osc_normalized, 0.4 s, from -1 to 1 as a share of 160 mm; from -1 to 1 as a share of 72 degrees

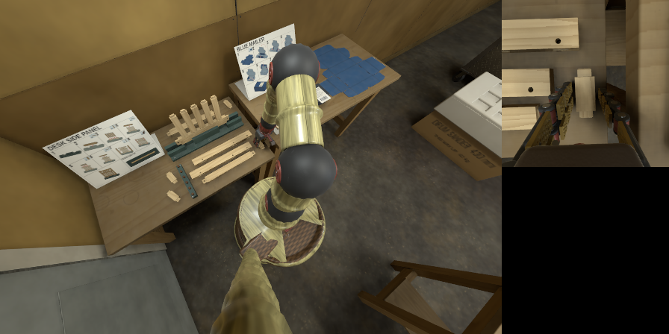R 420 -252 36, 20 -3 -98, -11 -99 1, 43. Base. Camera 21 151 955, 30 -25 -92, -63 -77 0

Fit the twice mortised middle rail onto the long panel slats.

[0.194, 0.115, 0.472, 0.000, -0.002, 0.053, 0.16, 0.000, 0.000, 0.000]
